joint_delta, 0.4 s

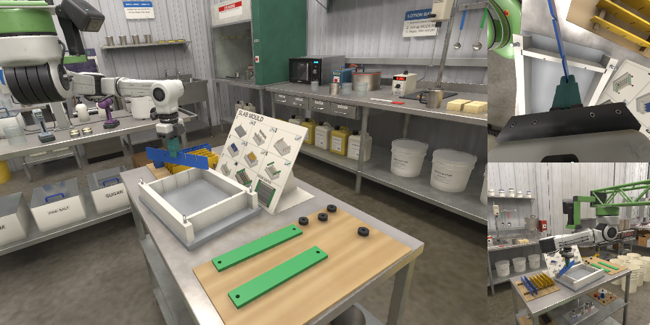R joints -74 82 99 122 -78 -88 10, 658 78 166, -1 2 -100, 86 51 0, 2. Torso joints 526. Base. Camera 385 -888 526, 46 79 -39, 85 -53 -7

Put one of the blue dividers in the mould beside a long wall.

R639490512575513484445498 B500500500
